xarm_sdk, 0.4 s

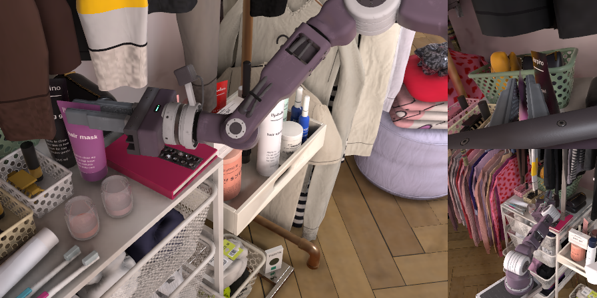R 694 453 345, 80 60 0, 60 -80 0, 13. Camera 82 695 798, 57 -50 -65, -66 -75 0
arm.set_servo_cartesian([693.8, 453.2, 345.2, -155.0, -89.9, 12.2])
arm.set_gripper_position(99)

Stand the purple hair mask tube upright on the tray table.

arm.set_servo_cartesian([694.1, 453.0, 354.7, -31.6, -89.9, -111.2])
arm.set_gripper_position(67)
